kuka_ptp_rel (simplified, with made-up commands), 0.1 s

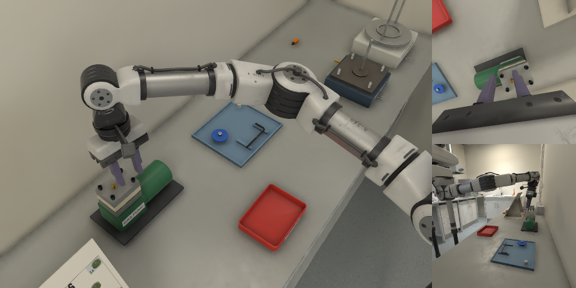R joints 15 97 -85 64 103 -102 -117, 816 196 167, -16 3 -99, 20 98 0, 36. Torso joints 607. Base. Camera 379 533 866, 36 -55 -75, -82 -57 3

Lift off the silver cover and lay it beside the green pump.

PTP_REL {A1 1.00, A2 -0.14, A3 -0.02, A4 0.22, A5 2.44, A6 1.92, A7 9.59}
GRIP(75.9)
